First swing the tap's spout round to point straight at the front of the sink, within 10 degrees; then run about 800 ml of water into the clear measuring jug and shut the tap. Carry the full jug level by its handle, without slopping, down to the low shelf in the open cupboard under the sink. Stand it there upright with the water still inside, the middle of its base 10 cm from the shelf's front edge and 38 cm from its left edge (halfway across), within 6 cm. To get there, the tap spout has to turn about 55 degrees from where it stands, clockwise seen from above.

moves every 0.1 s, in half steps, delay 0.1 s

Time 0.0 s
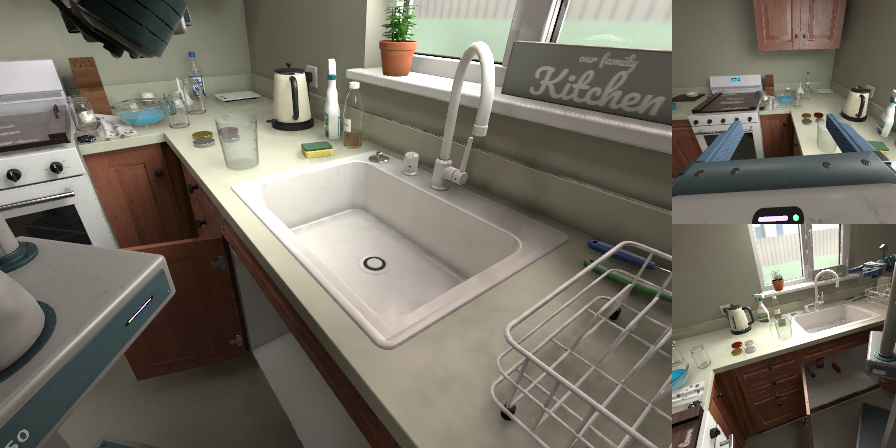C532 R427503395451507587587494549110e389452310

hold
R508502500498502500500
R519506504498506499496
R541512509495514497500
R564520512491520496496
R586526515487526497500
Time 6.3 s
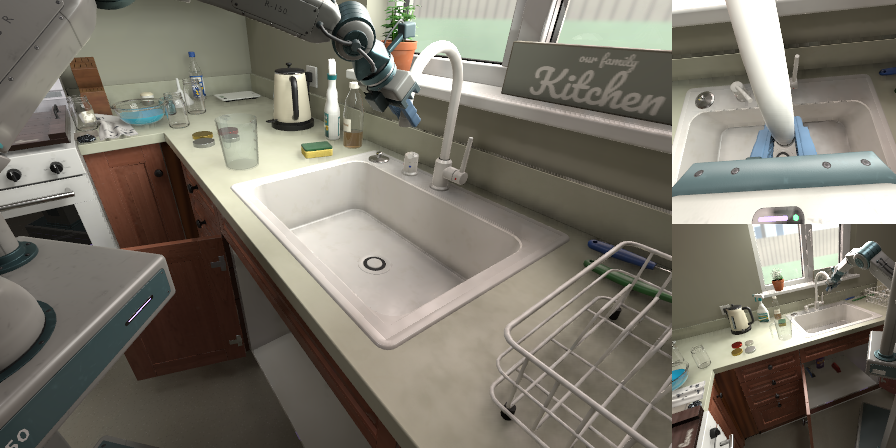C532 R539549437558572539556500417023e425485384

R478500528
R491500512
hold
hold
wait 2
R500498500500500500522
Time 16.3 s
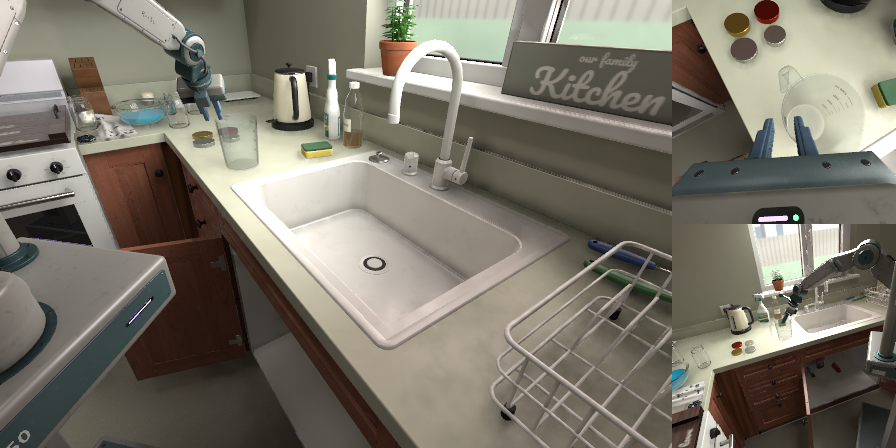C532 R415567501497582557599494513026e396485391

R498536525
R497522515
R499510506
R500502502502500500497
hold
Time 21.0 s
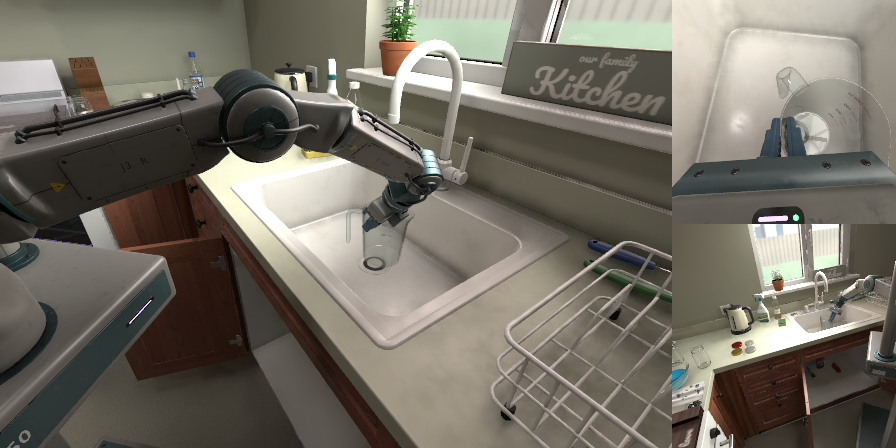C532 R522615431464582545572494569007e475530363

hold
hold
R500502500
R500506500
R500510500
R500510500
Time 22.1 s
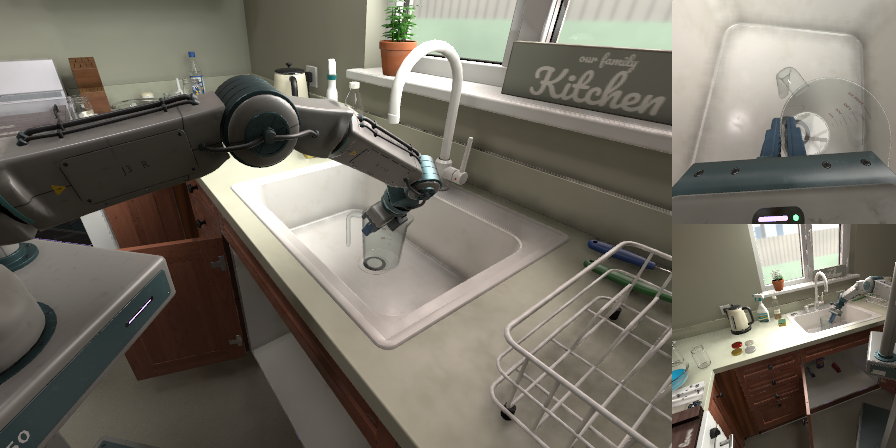C532 R522617431464582545572494569007e475531363

R498498499
hold
hold
R500500500500500500523
hold
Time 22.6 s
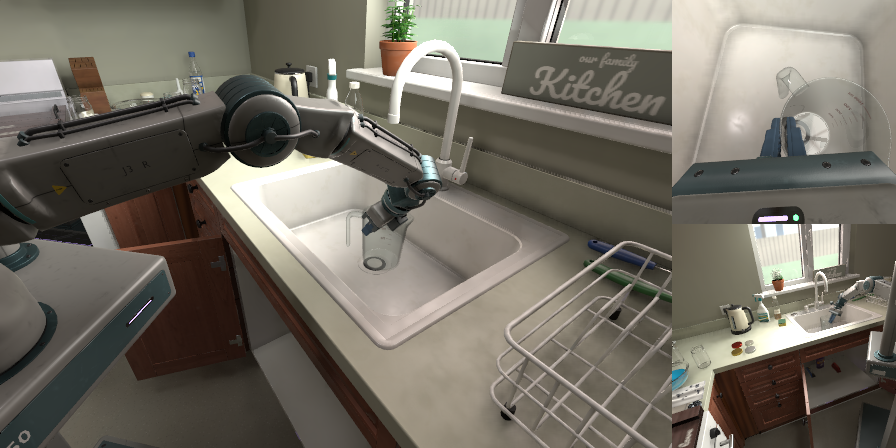C532 R522617431464582545572494569018e475531363

hold
hold
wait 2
R503490495
R509478488
R517460477
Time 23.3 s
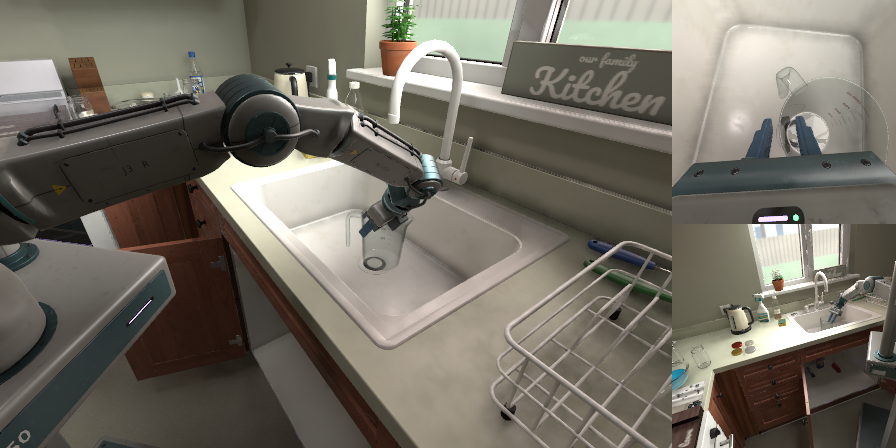C532 R523615430464582545572494569030e475530363

R524446470
R525440467500504502500
R525446467503510503500
R519458469505516503500
R513470474505522505500
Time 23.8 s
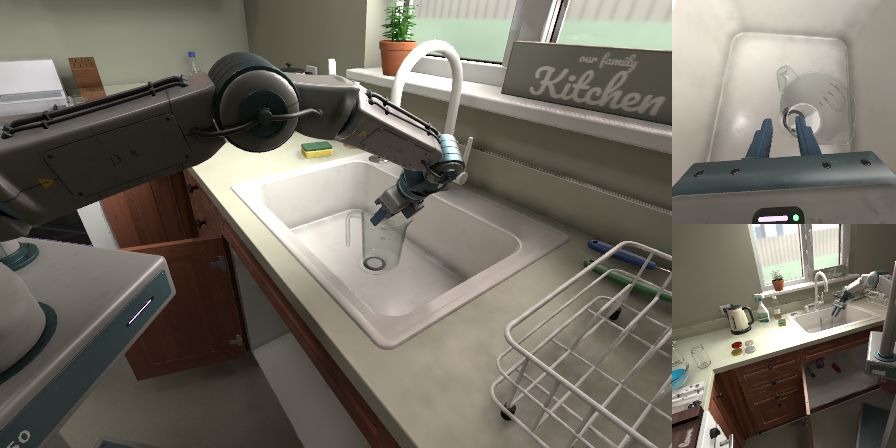C532 R529602422466581549577494564030e476522356

R507478478506528507500
R508484480508532506500
R509484477510536506500
R509484477510536506500
R509484477510534506500
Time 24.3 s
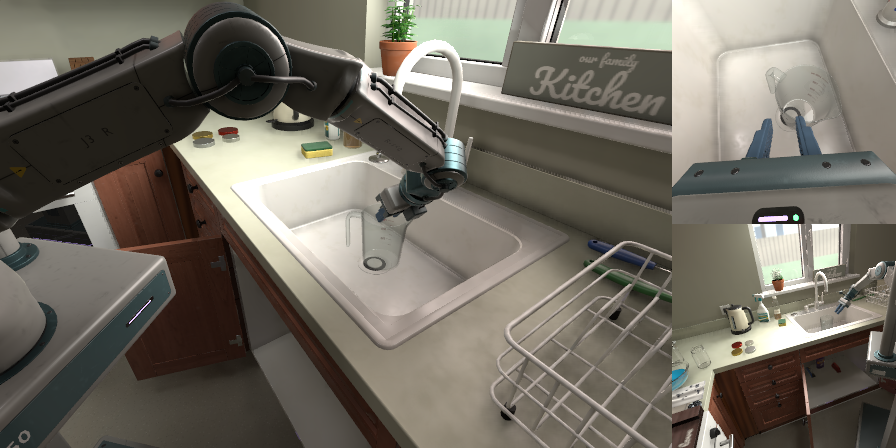C532 R531597416478575563592495539030e475510347

R511486477510534506500
R511486477509534504500
R509484477511534504500
R511482477511536504500
R511484475511536504500
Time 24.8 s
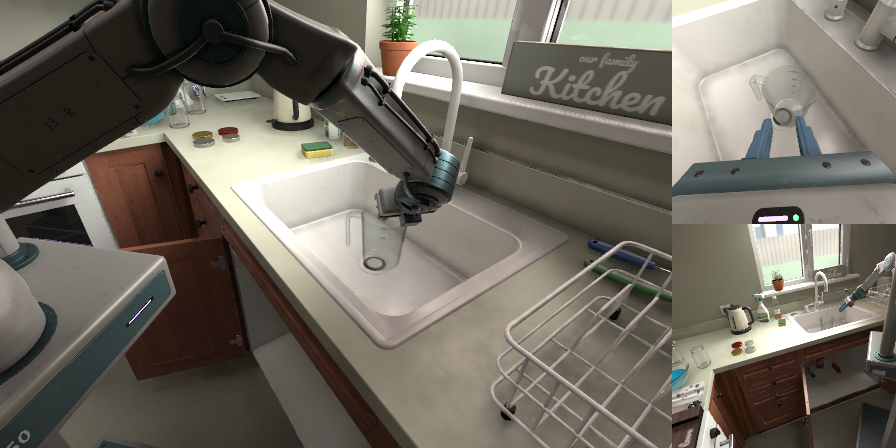C532 R534593410497568574600497508030e473500337

R511484475511534502500
R511484477511534502500
R513482478510534500500
R516482480510536500500
R522476489510536500500
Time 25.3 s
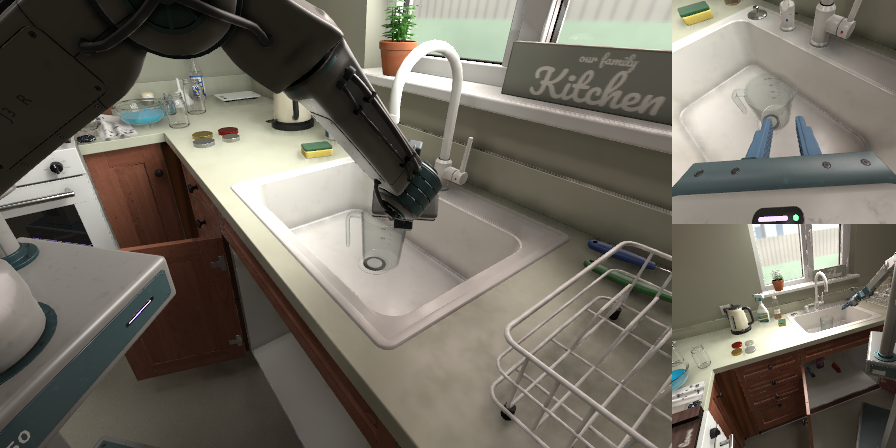C532 R537589404520560577597498476030e470493326

R531470499510534500500
R539466516508532498500
R546460530504532499500
R554452549502528500500
R562448562502526500500
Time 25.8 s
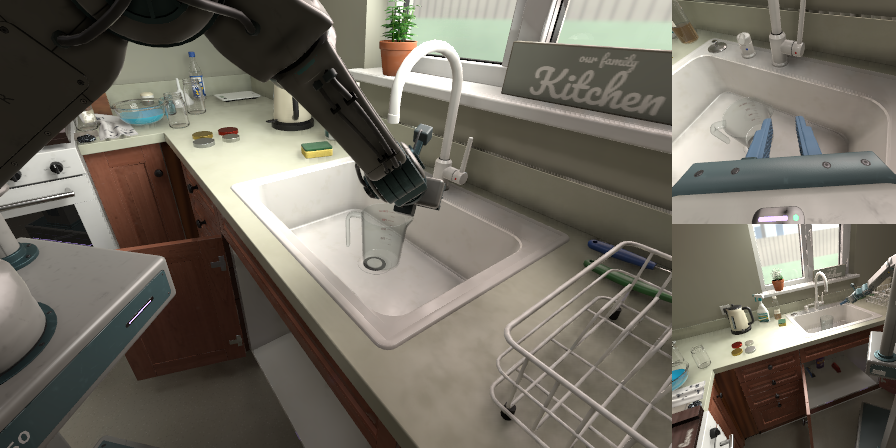C532 R548579409542556571586500449030e469492326

R565450569503524497500
R566452573507522496503e505520565
R565460577513518493500e508532570
R564470580520514489505e507542576
R558488573525512486500
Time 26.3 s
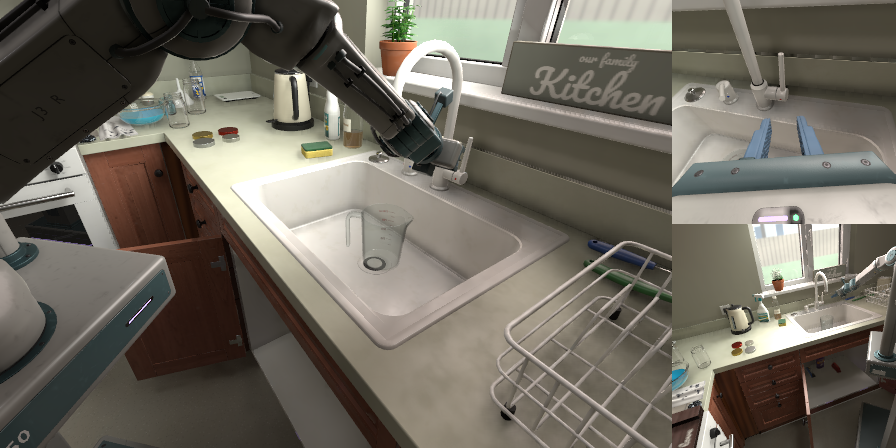C532 R564569429556547568576503435036e470498342

R552494566531508483503
R542496558528504481500
R536498547525502484500
R524500533520502487500
R515500519512502491500
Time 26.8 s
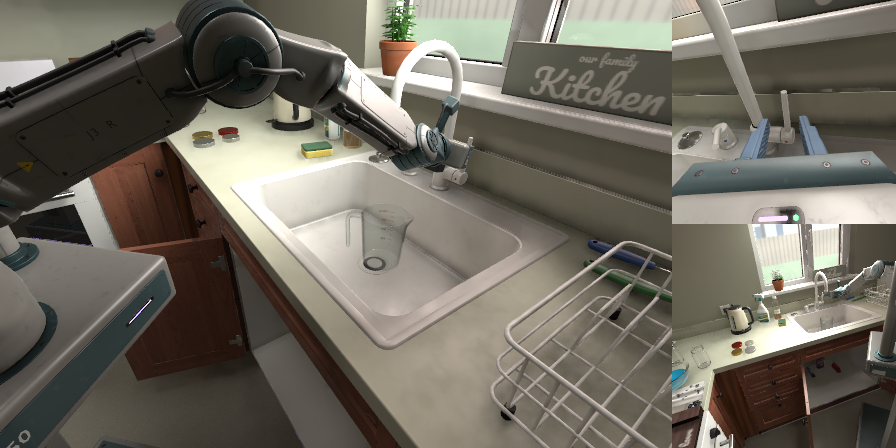C532 R574568442564524573574508433039e472512356

R506500509
hold
R500500500
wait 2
R505500505
R511502512502500500494
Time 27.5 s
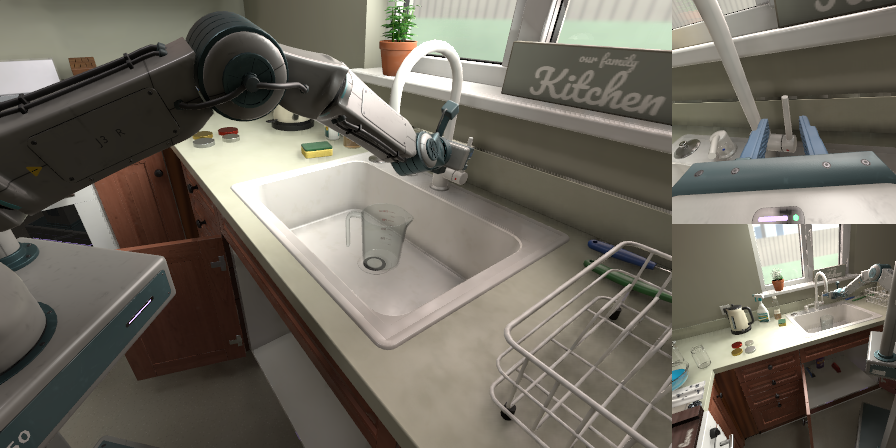C532 R575568444565521573574508433039e473515358

R520504522
R527504529500500500495
R532502534
R532502532
R526502523
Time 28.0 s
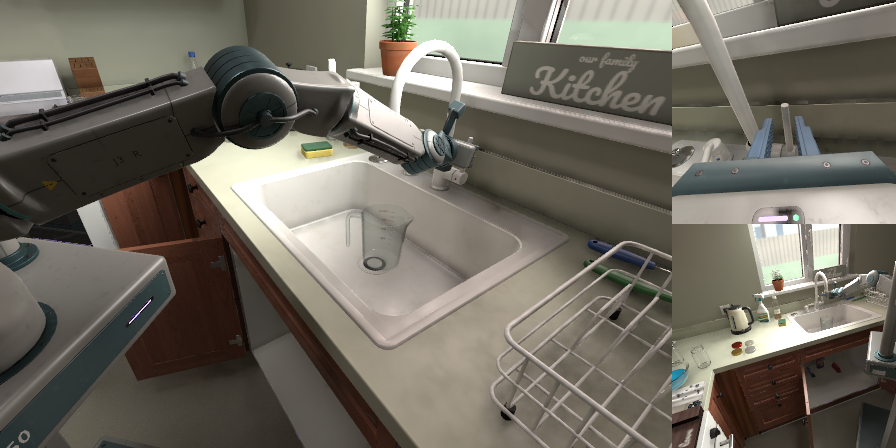C532 R582569451564521574574509433028e476529361

R518502514
hold
R502500501500500500497
R501498498500500500497
R500498500500500500483
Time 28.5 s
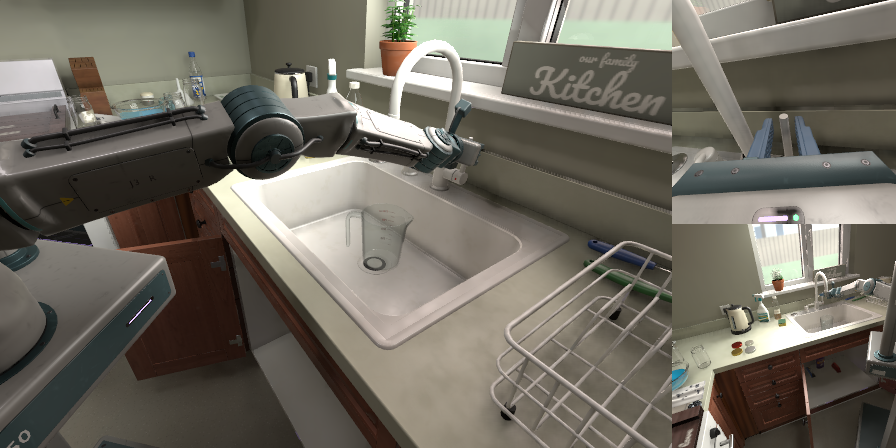C532 R585569453564521574574509433025e476535363

R500500500
hold
R496500499501498498500
R491500498503498495500
R484500493506496490500
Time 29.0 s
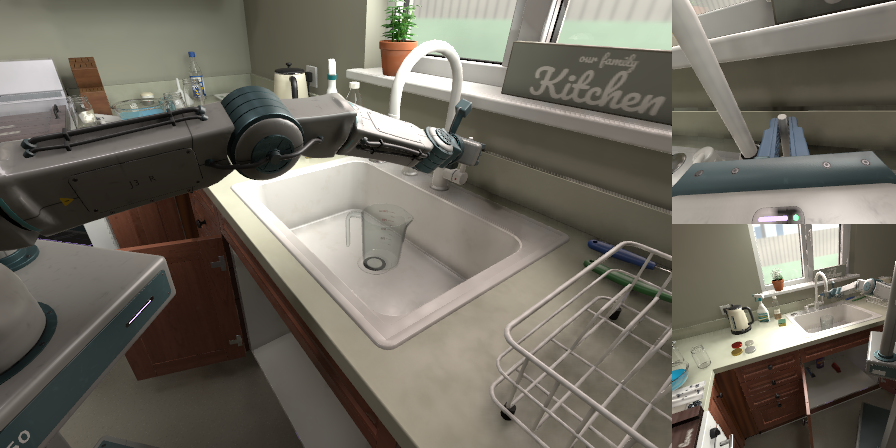C532 R585569453565520574574507433012e476534362

R476502487507494486500
R467506481504492481500
R460510477497490478500
R462516476494492481500
R469516481491492486500
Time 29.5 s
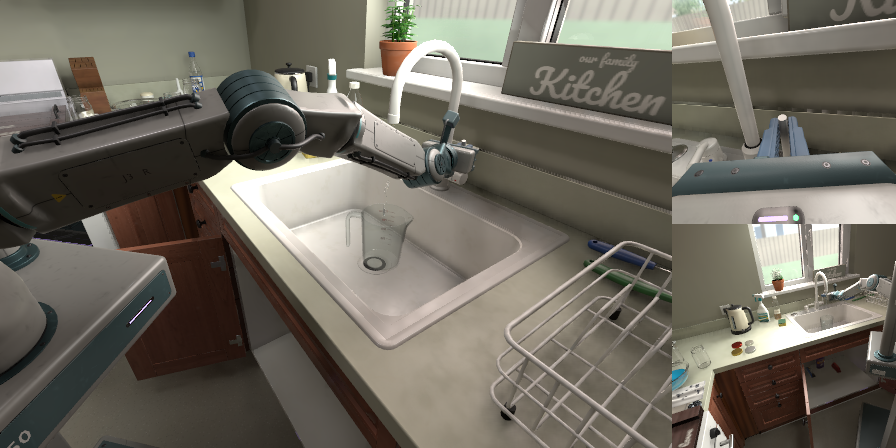C532 R579570449562507578578495438012e477527357

R476514487491494490500
R484510491495496495500
R488508494496498499500
hold
hold
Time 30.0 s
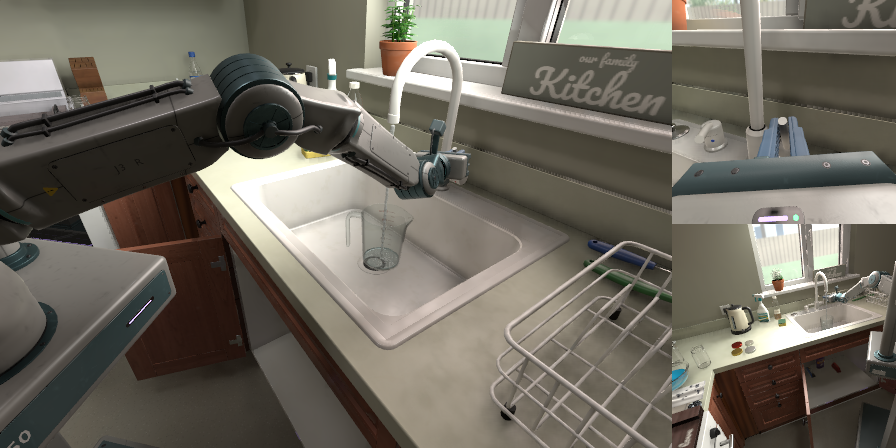C532 R575572447561506579579486440011e477525356

hold
hold
hold
hold
hold
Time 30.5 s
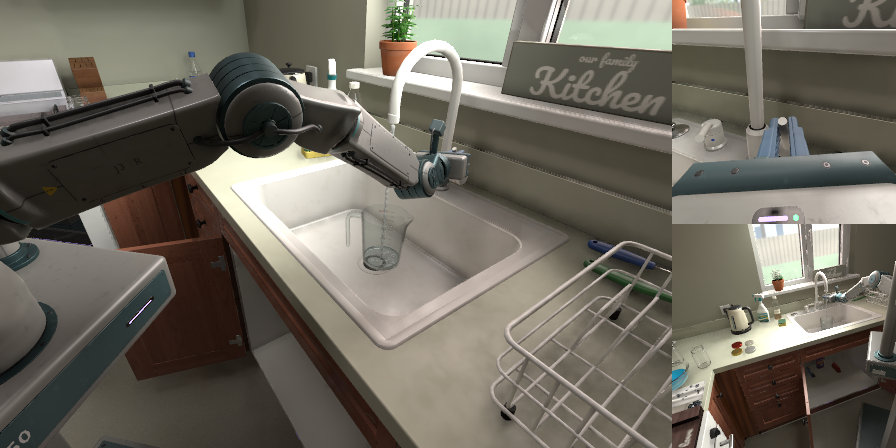C532 R575572447561506579579486440011e477525356

hold
hold
hold
hold
hold
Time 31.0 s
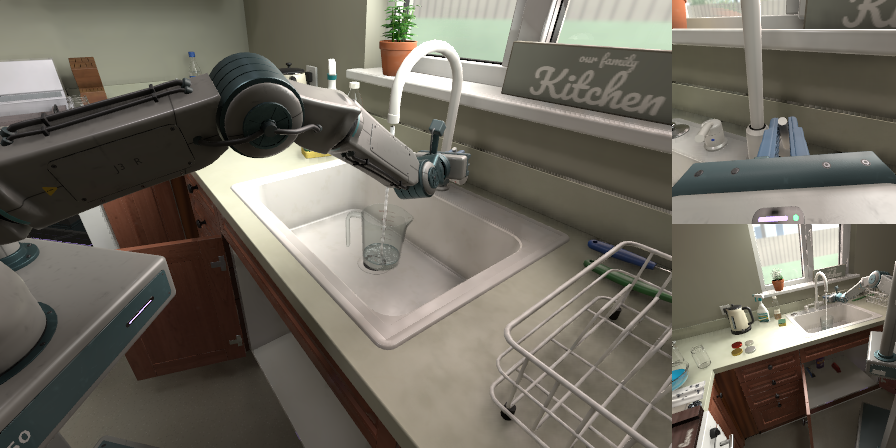C532 R575572447561506579579486440011e477525356

hold
hold
hold
hold
hold
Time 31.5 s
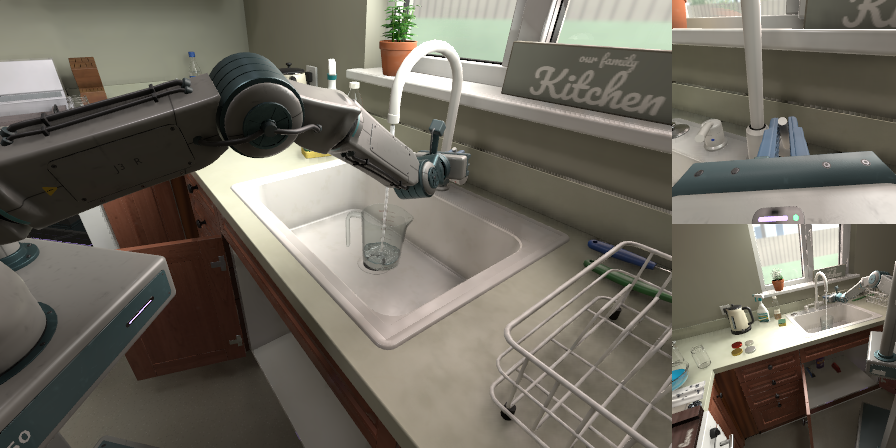C532 R575572447561506579579486440011e477525356

hold
hold
hold
hold
hold
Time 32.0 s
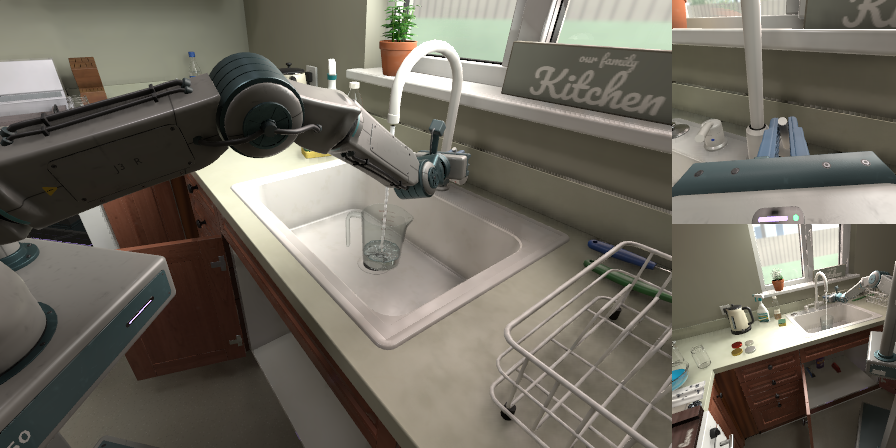C532 R575572447561506579579486440011e477525356

hold
hold
hold
hold
hold
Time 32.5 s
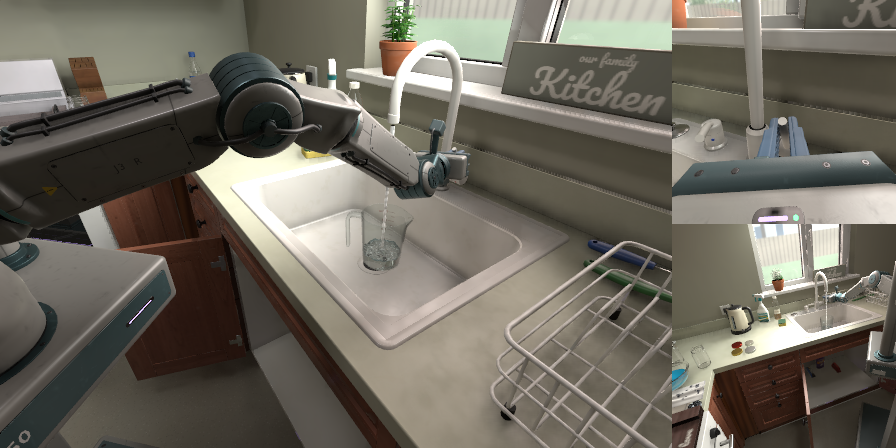C532 R575572447561506579579486440011e477525356

hold
hold
hold
hold
hold
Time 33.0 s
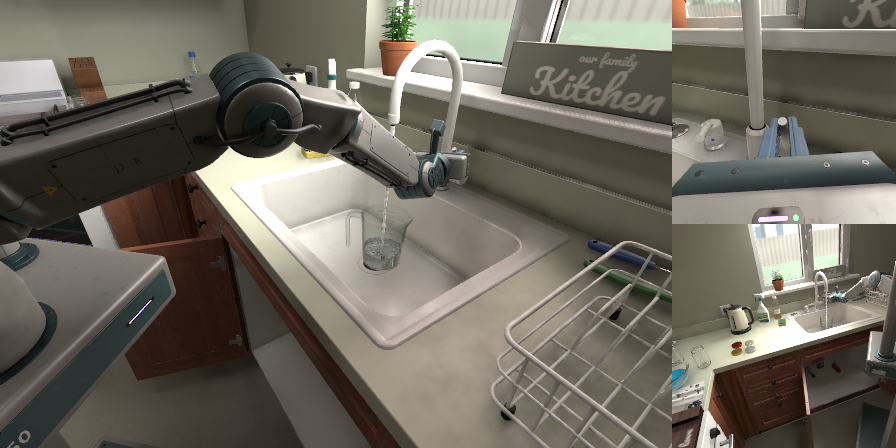C532 R575572447561506579579486440011e477525356

hold
hold
hold
hold
hold
